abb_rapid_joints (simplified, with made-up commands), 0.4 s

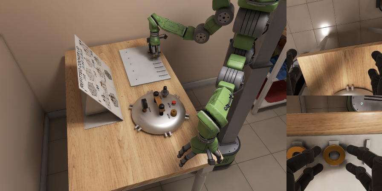R joints 28 -32 56 81 131 133 8, 362 -343 814, 0 0 -100, -10 99 0, 44, tips 18 -30 147, 18 30 147, -18 29 146, -18 -29 147. L joints 52 -6 76 42 122 146 -115, 356 552 938, 0 -1 -100, 100 -8 0, 126, tips 18 74 147, 18 -74 147, -18 -74 147, -18 74 147. Torso joints 718. Base. Camera 613 937 1730, -8 -69 -72, -99 15 -3
T_ROB_R: MoveAbsJ [27.6,-31.8,55.8,80.8,131.2,132.7,7.7], v10, fine, tool0;
T_ROB_R: g_MoveTo 43.7;
T_ROB_R: Set_thumb [18.0,-30.0,146.6];
T_ROB_R: Set_index [18.4,29.7,146.5];
T_ROB_R: Set_middle [-18.4,29.3,146.3];
T_ROB_R: Set_ring [-18.4,-29.4,146.6];
T_ROB_L: MoveAbsJ [52.3,-6.2,75.8,41.8,121.8,145.7,-115.3], v10, fine, tool0;
T_ROB_L: g_MoveTo 126.1;
T_ROB_L: Set_thumb [18.4,74.0,146.6];
T_ROB_L: Set_index [18.4,-74.1,146.5];
T_ROB_L: Set_middle [-18.4,-74.1,146.5];
T_ROB_L: Set_ring [-18.4,74.1,146.5];
Set_torso [718.4];
Set_base [0.0,0.0,0.0];

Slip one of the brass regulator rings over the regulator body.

T_ROB_R: MoveAbsJ [27.5,-30.2,52.1,80.8,134.1,128.4,10.7], v50, fine, tool0;
T_ROB_R: g_MoveTo 43.4;
T_ROB_R: Set_thumb [18.0,-29.3,146.6];
T_ROB_R: Set_index [18.4,29.7,146.4];
T_ROB_R: Set_middle [-18.4,29.2,146.2];
T_ROB_R: Set_ring [-18.4,-29.0,146.6];
Set_base [0.0,-0.1,0.0];
